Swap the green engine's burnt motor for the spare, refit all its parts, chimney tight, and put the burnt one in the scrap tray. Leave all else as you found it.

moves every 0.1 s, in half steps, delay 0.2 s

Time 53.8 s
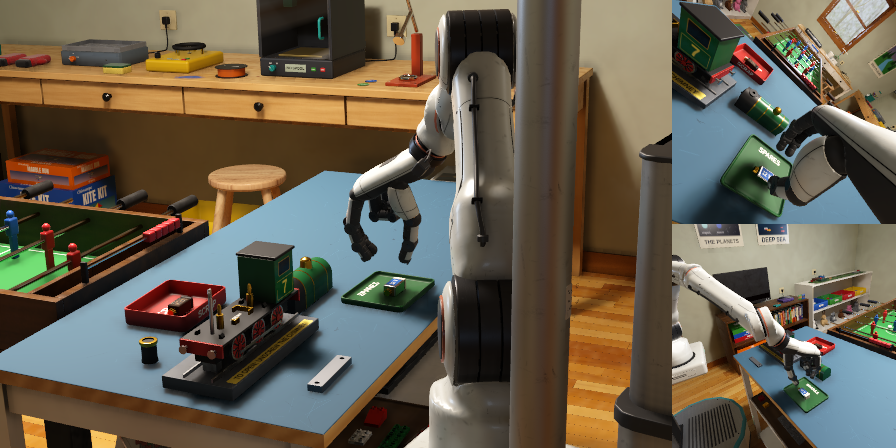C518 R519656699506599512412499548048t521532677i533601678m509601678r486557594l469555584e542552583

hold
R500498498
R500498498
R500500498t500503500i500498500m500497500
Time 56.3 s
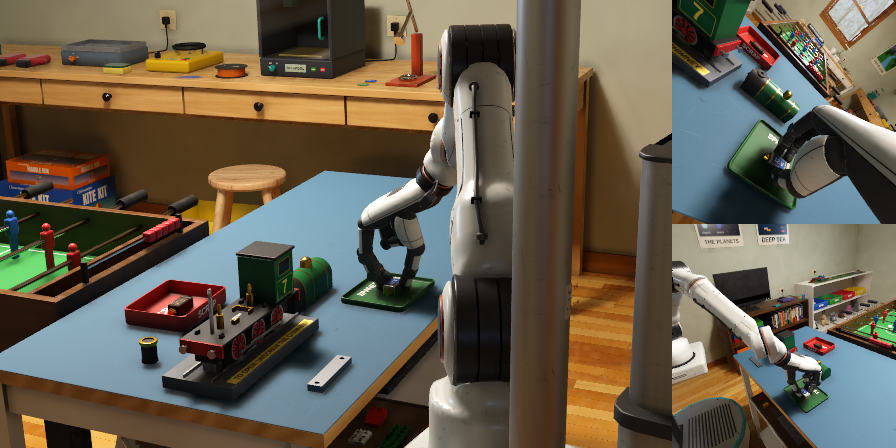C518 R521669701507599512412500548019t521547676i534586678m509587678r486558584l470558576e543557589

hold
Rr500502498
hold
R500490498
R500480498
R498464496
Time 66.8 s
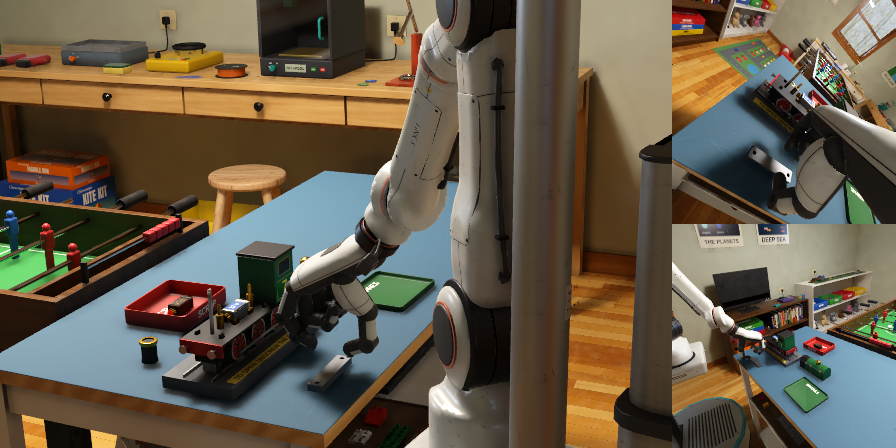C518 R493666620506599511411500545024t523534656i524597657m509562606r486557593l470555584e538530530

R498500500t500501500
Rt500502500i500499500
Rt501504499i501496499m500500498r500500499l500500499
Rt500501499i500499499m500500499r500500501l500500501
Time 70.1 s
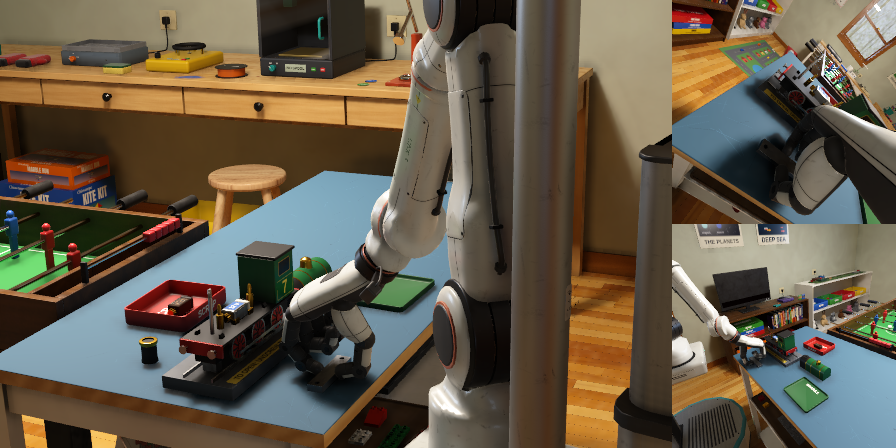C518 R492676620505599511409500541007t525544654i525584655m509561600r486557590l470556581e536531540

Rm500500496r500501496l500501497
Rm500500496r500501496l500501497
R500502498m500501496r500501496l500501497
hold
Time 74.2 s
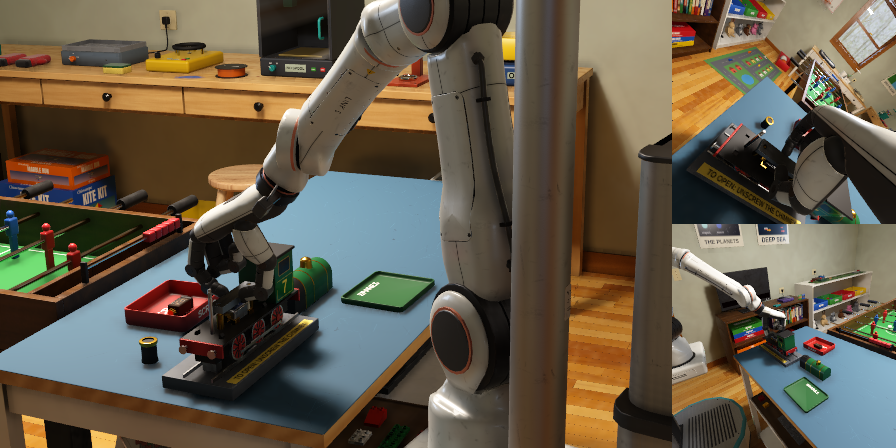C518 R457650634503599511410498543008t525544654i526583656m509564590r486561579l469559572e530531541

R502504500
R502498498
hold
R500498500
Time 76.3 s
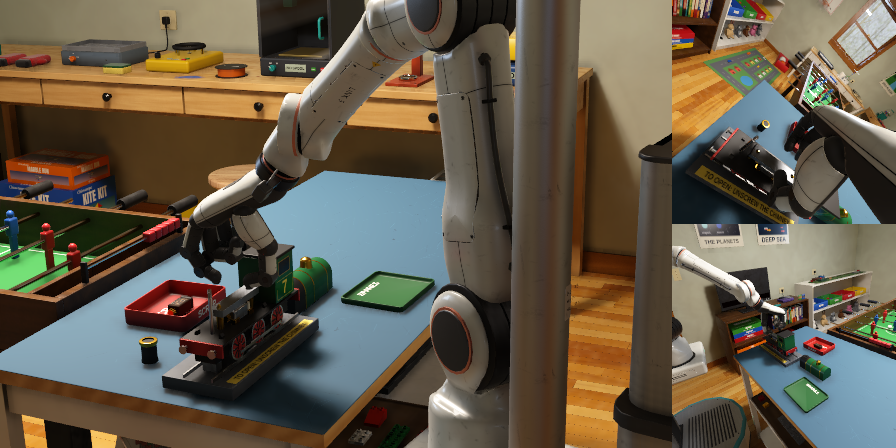C518 R457644634503599511410498543022t524536655i524596656m509562603r486558589l470556581e532531538

Rr500499502
Rl501499501
hold
Rt500497505i500506507m499500506
Rt500483517i501522519m498505529
Rt501468521i506539520m498535559
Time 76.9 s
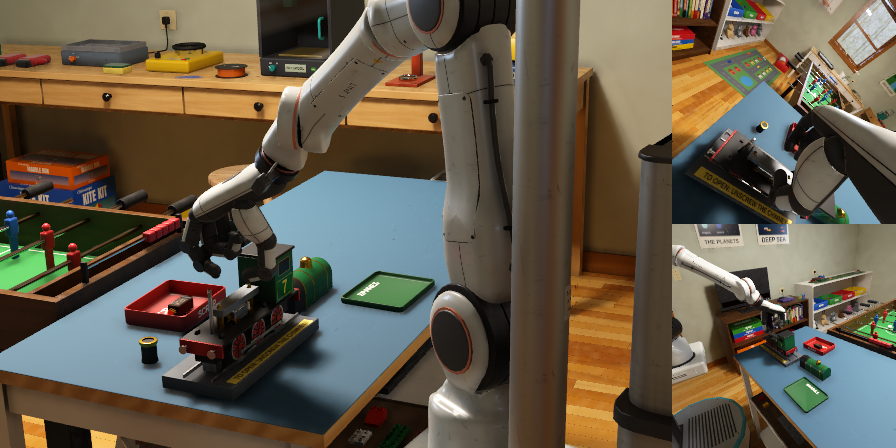C518 R457642634503599511410498543021t524536655i524597657m509561605r486557593l470555584e533531538

Rt499459514i506539510m500567560
Rt498466503i504525501m502577537
Rt497481498i505507500m502544511
Ri504503499m501523500
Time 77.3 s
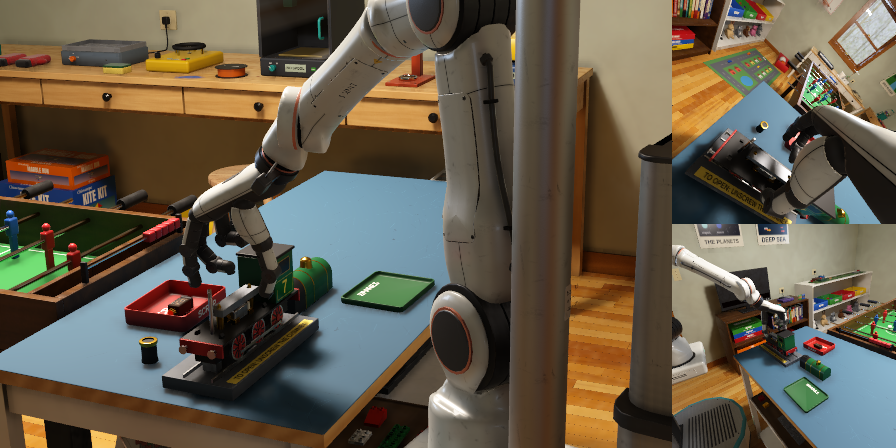C518 R457642634503599511410498543093t524503678i528638679m507597667r486557594l470555584e533531538

hold
R502496500t500503501i501497501m500497500
R502484502t500509501i501490501m500488500
R502470506t500511501i500485501m500488500
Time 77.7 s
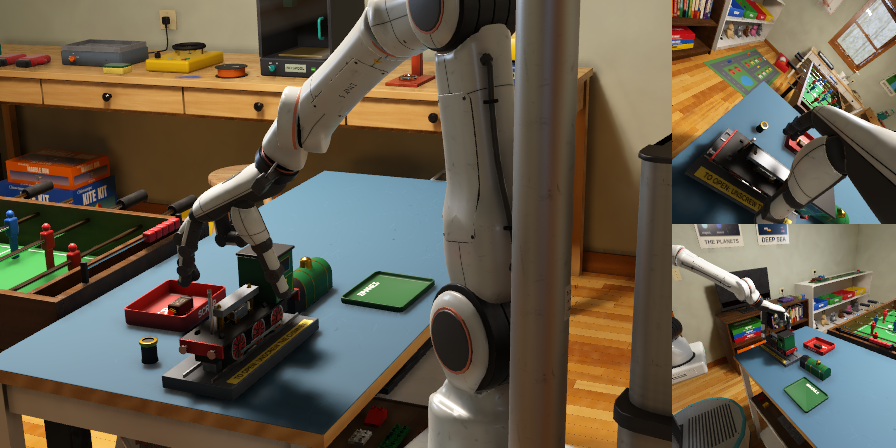C518 R457642634503599511410498543136t521484675i533647677m509648678r486557594l470555584e533531538

R510452525t500512501m500489500
R518438549498500500500t500512500i500490500m500488500
R526444572496500500500t500512500i500489500m500488500
R532462590494500500500t500510500i500489500m500488500
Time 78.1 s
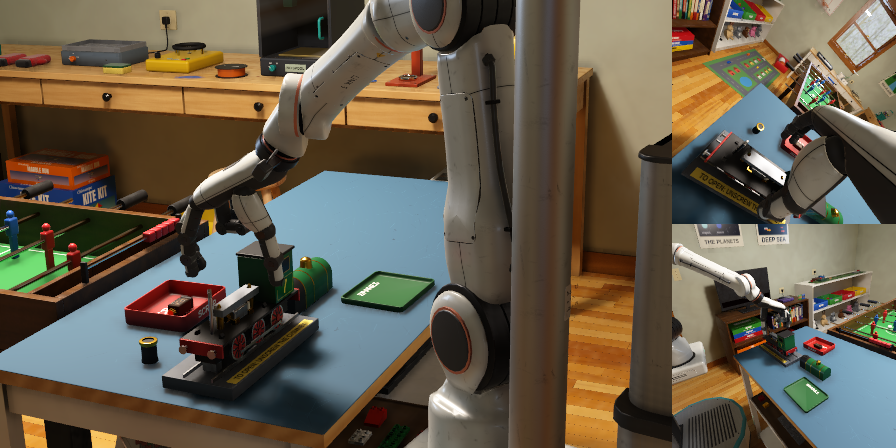C518 R457636637503599511410498543115t521496677i533633678m509634678r486557594l470555584e533530537

R536480597494500502500t500511500i500490500m500495500
R537492601494500502500t500509500i500496500m500495500
R536504599496500502500t500502500i500497500
R536514599496500500500t500502500
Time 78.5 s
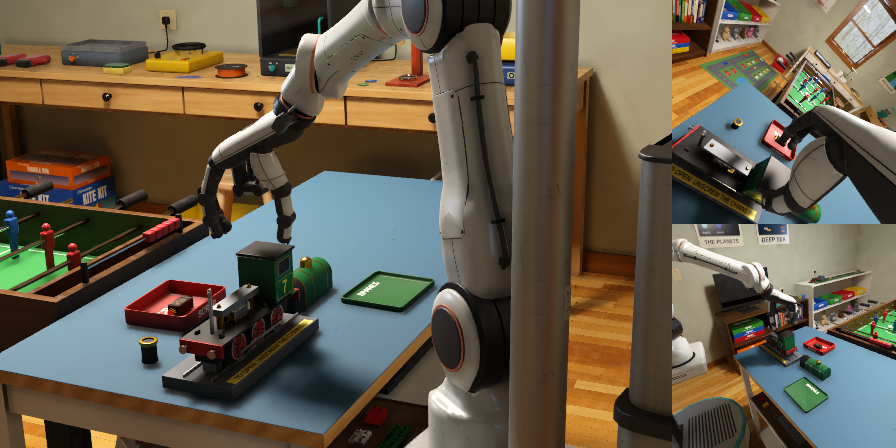C518 R464627655502600507409499542087t521511677i533619678m509619678r486557594l470555584e531533548

R534526594496500500500t500505500i500497500m500497500r500500499
R534538592498502502500t500501500i500499500m500499500r499500500
R531552582498502502500t500503500i500498500m500498500
R526564572t500499500i500501500m500501500r500500501
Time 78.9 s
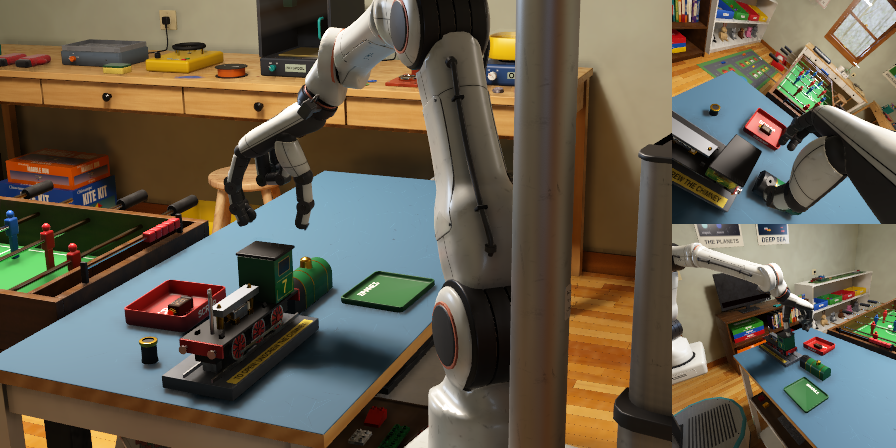C518 R471630676501600502409500542078t521517677i533616678m509616678r486557593l470555584e529542568

R519572555500500500500
R511572535
R505556516502500502500
R502536504
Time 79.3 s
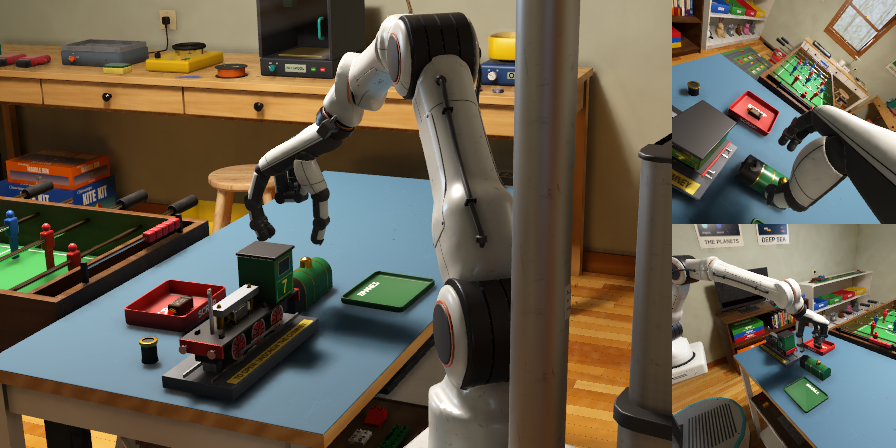C518 R477644692501600499409501542077t521518677i533616678m509616678r486557594l470555584e528554585

R500512498
hold
hold
R500498496
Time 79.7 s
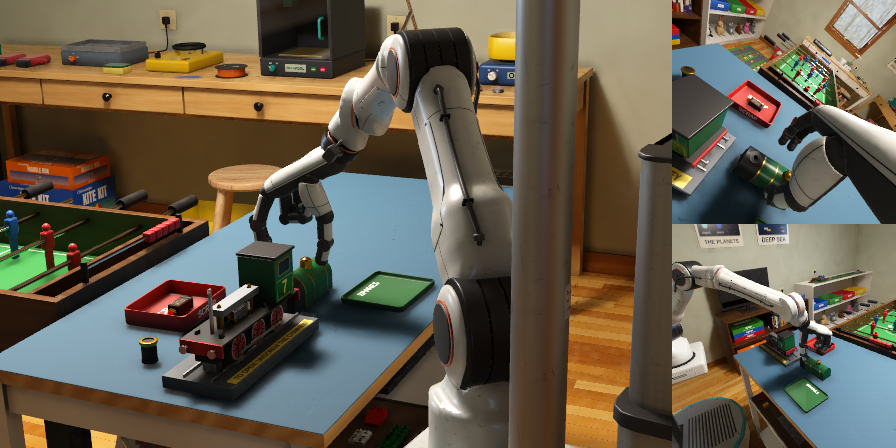C518 R478653695500600499409500542077t521517677i533616678m509616678r486557594l470555584e528558589

R500500496t500503500i500497500m500497500
R500506496t500505500i500495500m500495500
R500516496m500495500
R500532496t500504500i500495500m500495500
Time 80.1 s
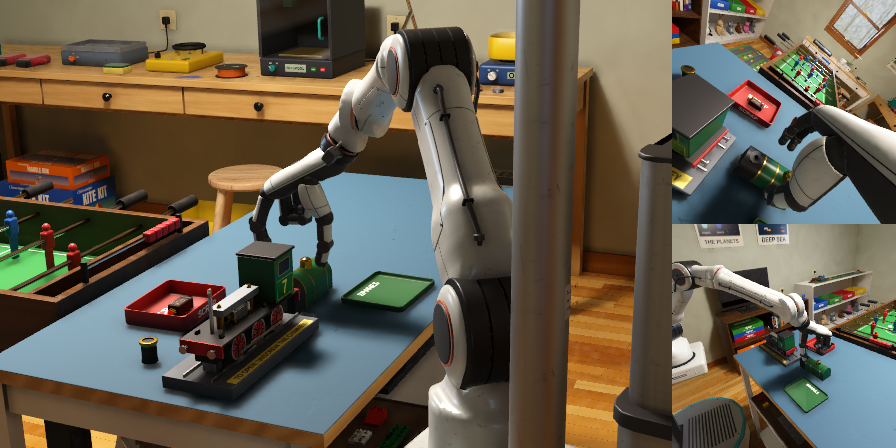C518 R478654695500600500409500542076t521518677i533615678m509615678r486557594l470555584e528557588

R502546496t500504500i500495500m500495500
R502548496t500504500i500494500m500495500
R502540498t500504500i500494500m500495500
R500528498t500504500i500494500m500495500
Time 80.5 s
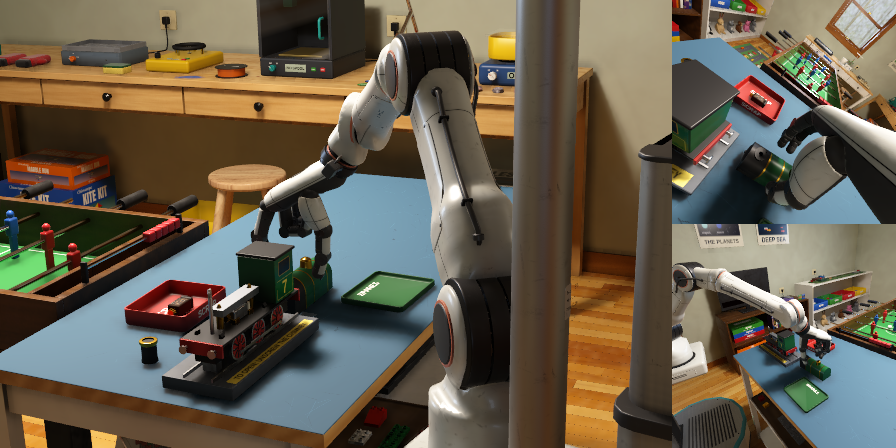C518 R478661695500600500409500542064t522523677i533609678m509608678r486557594l470555584e528559590

R500516498t500504500i500494500m500495500
Rt500505500i500494500m500495500
Rt499500500i500499500m500495500
Rt500506499i500496499m500498499r500500499
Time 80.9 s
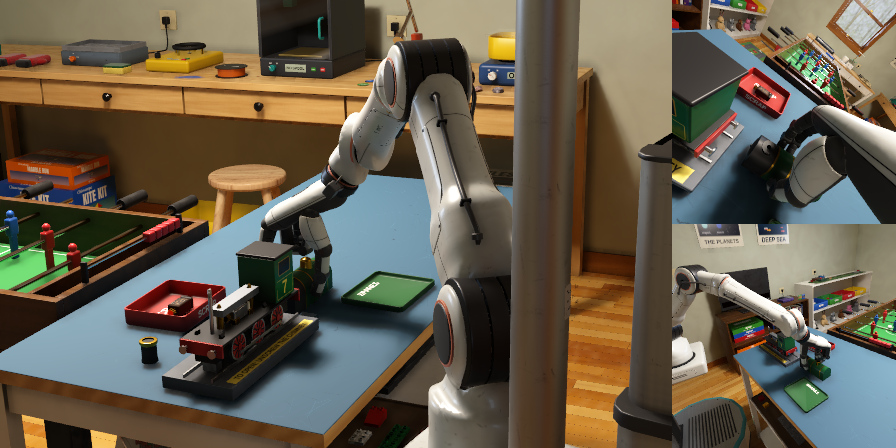C518 R478668695500600500409500542052t522528677i533601678m509602678r486557594l470555584e528561592

Rt501516497i499492498m500494498r500501496l500501497
Rt502526494i499488497m500491496r500500496l501501496
Rt502527494i499487497m500489496r500500496l501501496
Rt502527494i499486497m500488496r500500496l501501496
Rr500500496
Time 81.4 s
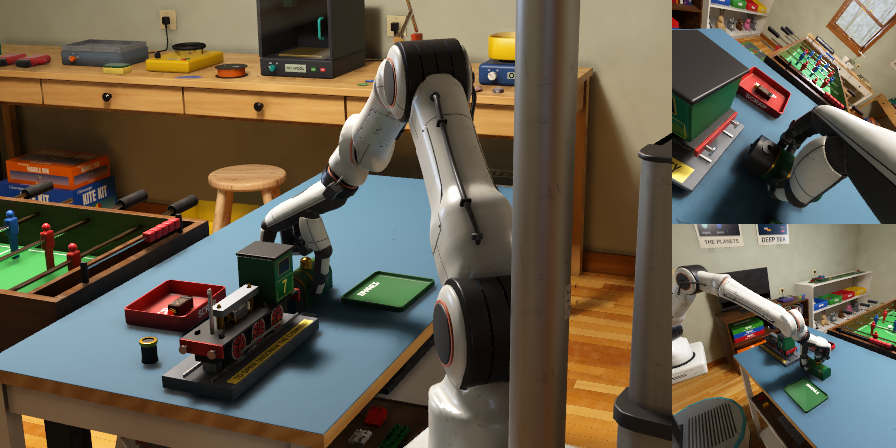C518 R478668695500600500409500542049t521529677i533599678m509600678r486557591l470556582e528561592

Rr500501496l500501497
Rr500501496l500501497
hold
R502494496r499501496l500501497
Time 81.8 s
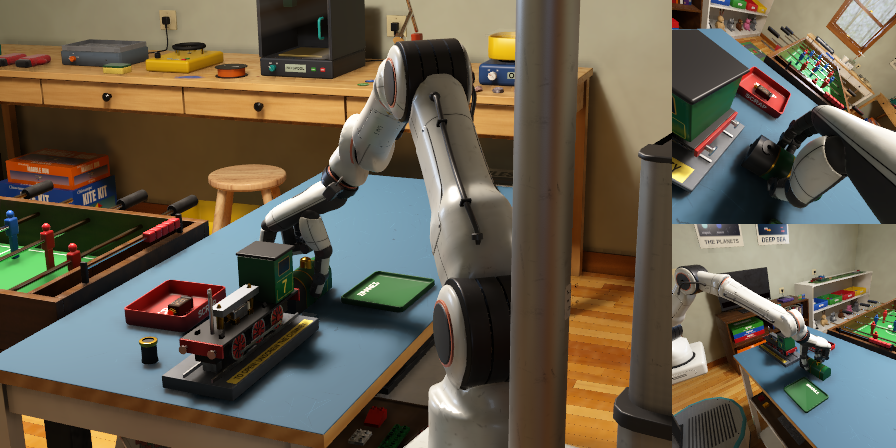C518 R478668695500600500409500542048t521530677i534599678m509600678r486557586l470557577e528561592

hold
hold
Rt503527494r500502498l500501499
hold
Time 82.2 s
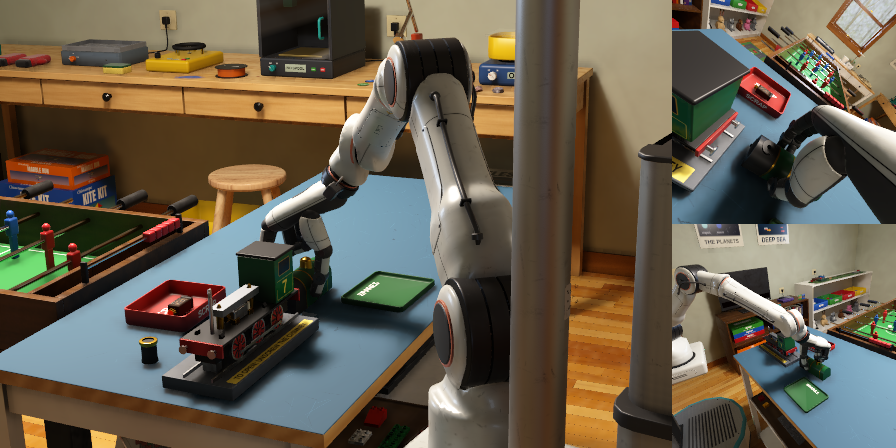C518 R478668694500600500409500542048t521530677i534599678m509600678r486559581l469559574e528561592

R500492498
R500482498
R500462496
R500442496
R500420494
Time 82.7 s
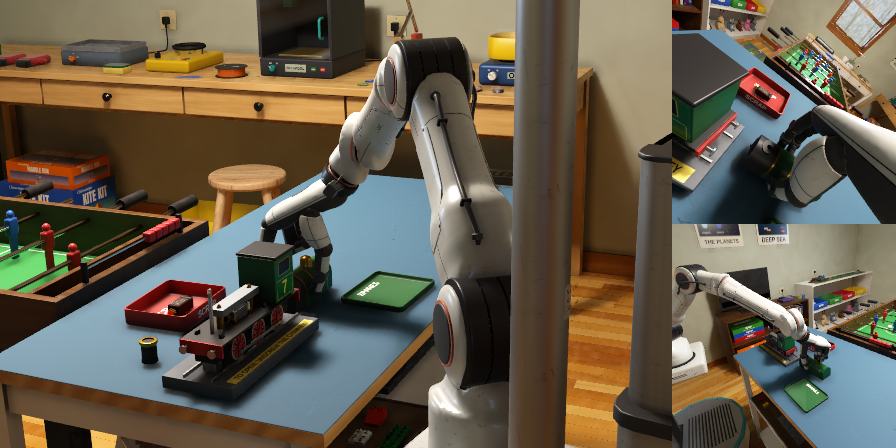C518 R478666694500600500409500542048t522530677i534599678m509600678r486560580l469560573e528561591

R497408490
R495398484
R492398477
R489400467
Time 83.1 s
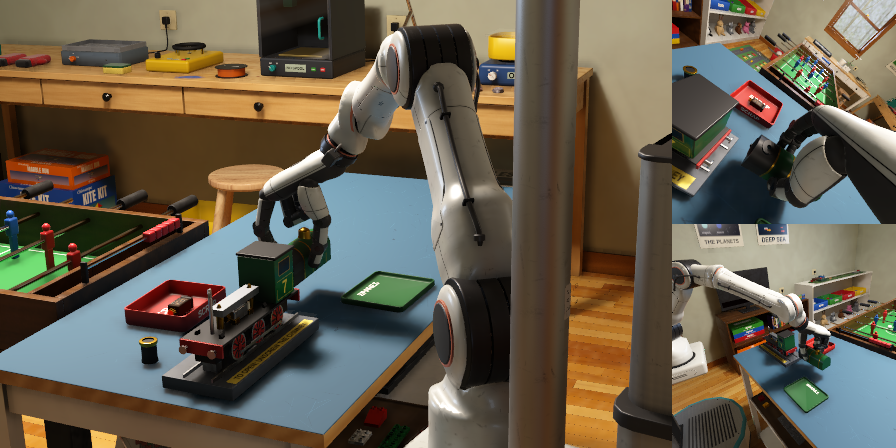C518 R477651694500600500409500542048t522530677i534599678m509600678r486560580l469560572e528555586

R486404455
R481412443
R476424432498502498500
R473438420
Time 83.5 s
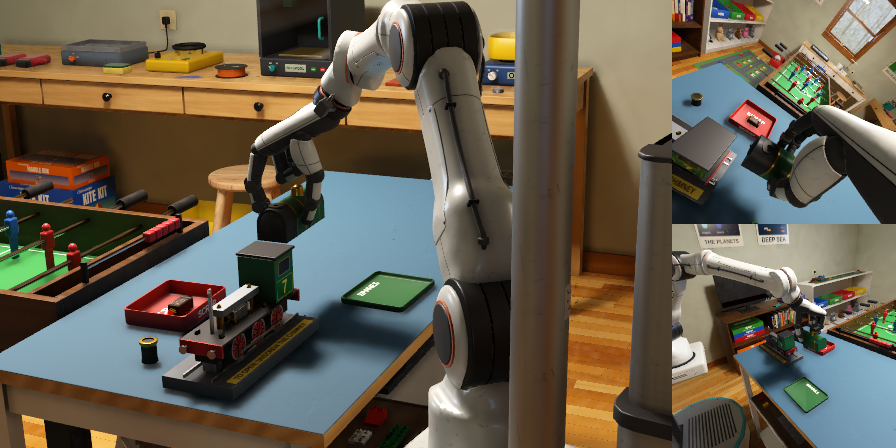C518 R475630687500600501409500542048t522530677i534599678m509600678r486560580l469560572e529547577

R471454412t504527494i498486497r499501499
R468468404500500500500
R466482403500502500500
R466496403
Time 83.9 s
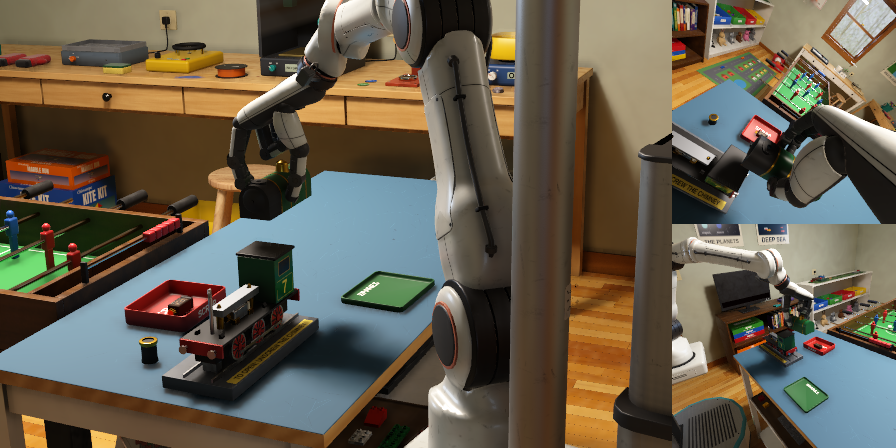C518 R469617671500600500410500543048t522530677i534599678m509599678r486560579l469560572e529538562

R466508403
R468518404498500500500
R468526406
R471532416498500500500
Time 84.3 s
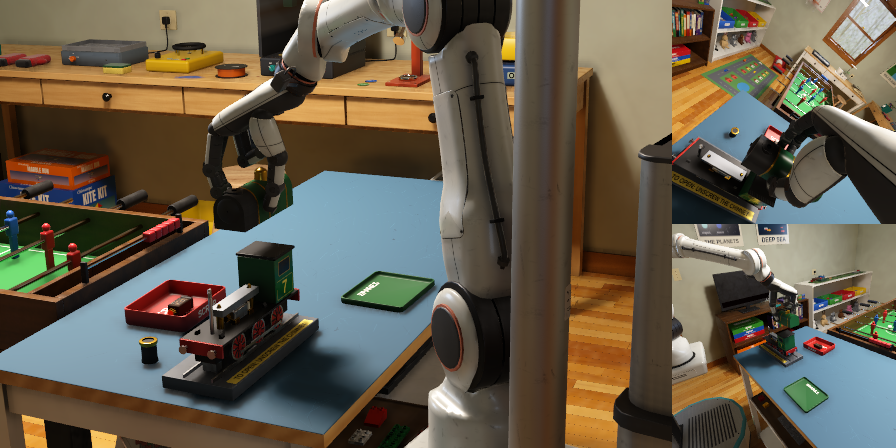C518 R462616650500600501410500544048t523530677i534599678m509599678r485561579l469560572e532532545

R476538426
R481538443
R489528467498500500500
R497516486
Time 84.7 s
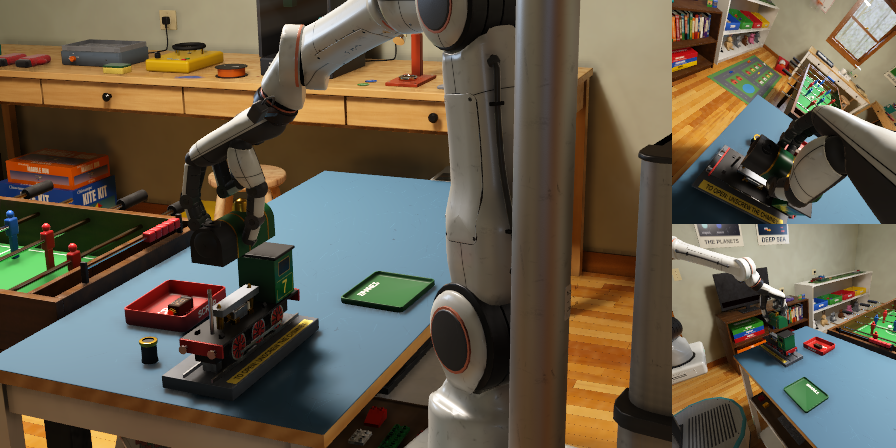C518 R455623632501600500411500545048t523530677i534599678m509599678r485561579l469560572e535530534

R500506494
hold
hold
hold
